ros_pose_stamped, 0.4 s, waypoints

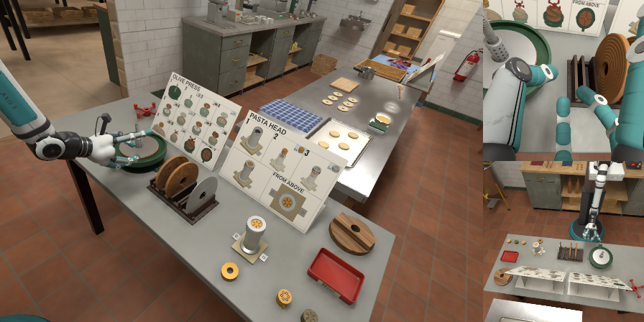R 734 -84 165, 85 -10 -52, -44 -67 -60, 33, tips 0 -24 147, 108 -35 133, 15 19 146, -15 20 147, -111 -35 131. Base. Camera 347 -721 739, 68 37 -63, 57 -81 14
pose: {position: {x: 0.7345, y: -0.0837, z: 0.1653}, orientation: {x: -0.786, y: 0.374, z: -0.465, w: 0.160}}
gripper: {position: 0.0326}
thumb: {thumb_x: 0.0000, thumb_y: -0.0242, thumb_z: 0.1467}
index: {index_x: 0.1081, index_y: -0.0352, index_z: 0.1334}
middle: {middle_x: 0.0146, middle_y: 0.0194, middle_z: 0.1462}
ring: {ring_x: -0.0145, ring_y: 0.0197, ring_z: 0.1467}
little: {little_x: -0.1106, little_y: -0.0354, little_z: 0.1314}
base: {forward: 0.0000, left: 0.0000, turn_left: 0.000}

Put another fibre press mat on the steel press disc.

pose: {position: {x: 0.7382, y: -0.1591, z: 0.1631}, orientation: {x: -0.896, y: 0.155, z: -0.411, w: 0.058}}
gripper: {position: 0.0328}
index: {index_x: 0.1125, index_y: -0.0366, index_z: 0.1289}
middle: {middle_x: 0.0146, middle_y: 0.0193, middle_z: 0.1462}
ring: {ring_x: -0.0147, ring_y: 0.0199, ring_z: 0.1460}
little: {little_x: -0.1131, little_y: -0.0363, little_z: 0.1287}
